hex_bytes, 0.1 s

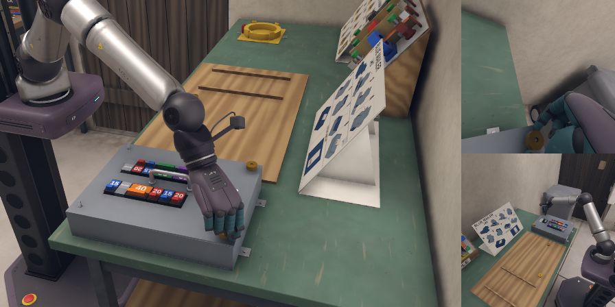R -5 585 597, 0 100 1, 56 0 -83, 17, tips 14 25 124, 17 68 126, 7 45 70, -10 41 62, -22 41 56. Base. Camera 672, 0 56 83, 100 -1 0

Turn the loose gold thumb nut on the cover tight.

800800800800800800E8D7D98208018317DE801800800800800800800800800800800800800
